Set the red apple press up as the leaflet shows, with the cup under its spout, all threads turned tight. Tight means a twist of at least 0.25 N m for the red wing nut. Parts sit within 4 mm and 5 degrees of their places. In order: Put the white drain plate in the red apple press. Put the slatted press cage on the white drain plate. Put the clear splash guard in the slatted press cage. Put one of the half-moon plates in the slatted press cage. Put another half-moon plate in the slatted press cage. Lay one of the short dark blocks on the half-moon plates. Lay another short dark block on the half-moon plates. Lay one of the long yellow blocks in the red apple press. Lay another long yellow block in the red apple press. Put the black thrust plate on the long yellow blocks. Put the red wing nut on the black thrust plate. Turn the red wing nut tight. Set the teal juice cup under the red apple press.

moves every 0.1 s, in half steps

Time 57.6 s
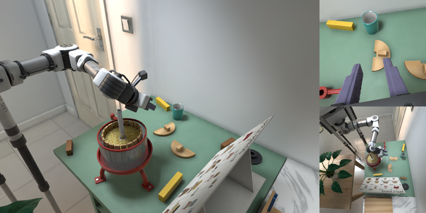C534 R491620426538571559584499446033e407577460

R538536530496430502504
R536542526496432502500
R535544520499432502504
R536544516499432502500
R537544514497432500504
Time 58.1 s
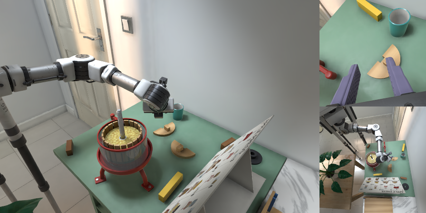C534 R500631432496572569600501504045e427583443

R538544512496432499500e577408413
R536542511497434498504
R537528514498438496500
R528542505496446499500e551508391
R523530506496460499500
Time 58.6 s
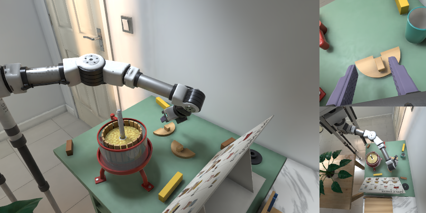C534 R509641435462573557584501554049e444575419

R518512506500472497500
R505514503498484499500
R503508502500494500500
hold
hold
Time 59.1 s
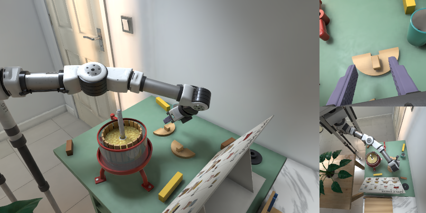C534 R510642435457573553578501563049e447578407

hold
hold
R497508505500500500486
R494516508
R488530516
R485540521
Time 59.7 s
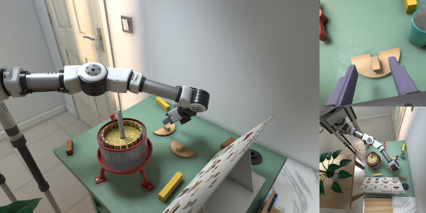C534 R509645436457573553578501562046e447579409

R481548526500502500500
R485548524
R490546517
R494538508498500499500
R498526503
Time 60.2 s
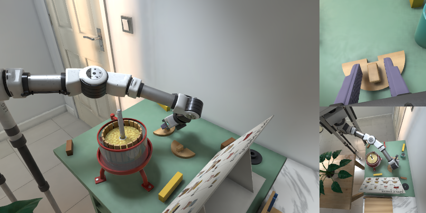C534 R506656441458573553579501562035e445584413

R499516502
hold
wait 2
R500500500500500500472
hold
hold
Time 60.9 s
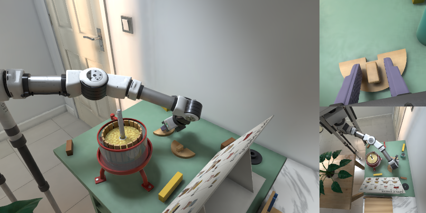C534 R505659442458574553579501562035e445585413

hold
hold
hold
hold
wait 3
R500494500
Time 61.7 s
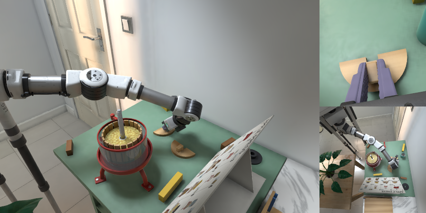C534 R505659441458574553579501562015e445586413

R500488500
R498472499500506500500
R494460501500516500500
R488442503500532500500
R480432503500546500500
